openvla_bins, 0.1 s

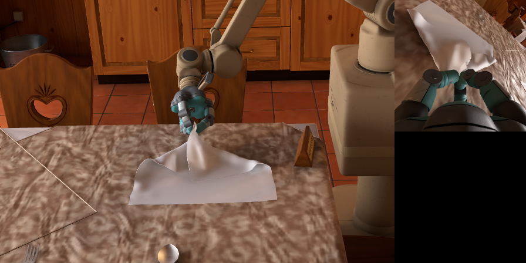R -11 -8 1676, 5 81 -59, -100 6 -1, 0, tips 0 -14 114, 8 4 113, -8 4 113. Camera 1603, -5 -88 -47

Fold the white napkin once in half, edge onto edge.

128 128 128 128 128 128 0 128 128 128 128 128 128 128 128 128
